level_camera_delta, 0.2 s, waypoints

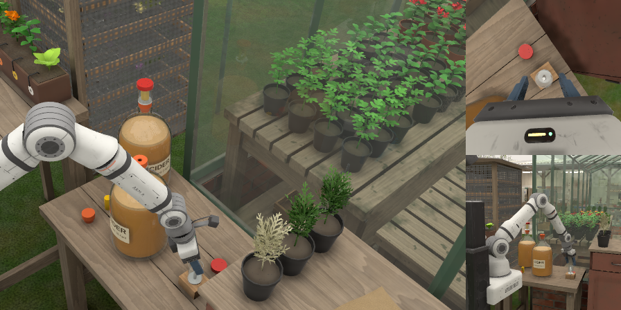R 35 1245 948, 33 94 7, 21 0 -98, 64. Camera 1369, 7 67 74, 99 -11 0

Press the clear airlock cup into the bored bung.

R500507500
